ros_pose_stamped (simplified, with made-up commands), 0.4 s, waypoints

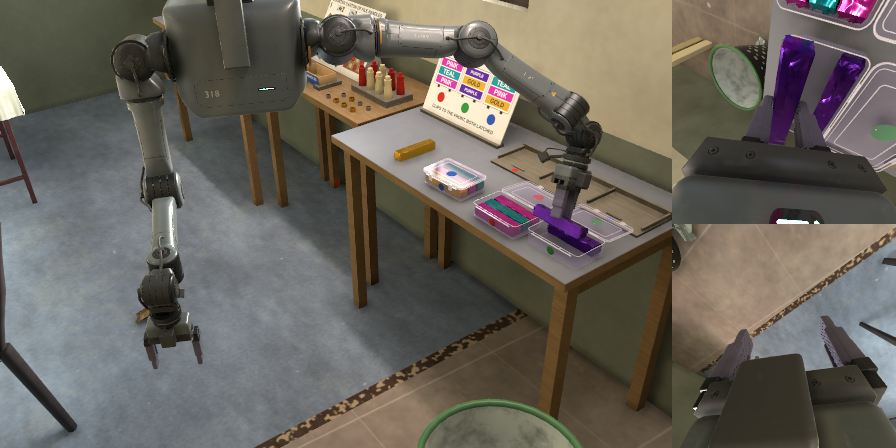R 474 -210 752, 0 0 -100, 0 -100 0, 94. L 258 777 906, 36 -31 -88, -42 79 -44, 31. Base. Camera 1682 131 1857, -84 4 -54, 9 99 -6
right_pose: {position: {x: 0.4738, y: -0.2100, z: 0.7518}, orientation: {x: -1.000, y: 0.000, z: 0.000, w: 0.000}}
right_gripper: {position: 0.0940}
left_pose: {position: {x: 0.2584, y: 0.7770, z: 0.9063}, orientation: {x: -0.253, y: 0.937, z: -0.200, w: 0.136}}
left_gripper: {position: 0.0313}
base: {forward: 0.0000, left: 0.0000, turn_left: 0.000}

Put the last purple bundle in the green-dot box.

right_pose: {position: {x: 0.4739, y: -0.2099, z: 0.7518}, orientation: {x: -1.000, y: 0.000, z: 0.000, w: 0.000}}
left_pose: {position: {x: 0.2707, y: 0.7791, z: 0.8703}, orientation: {x: -0.257, y: 0.937, z: -0.193, w: 0.135}}
left_gripper: {position: 0.0275}
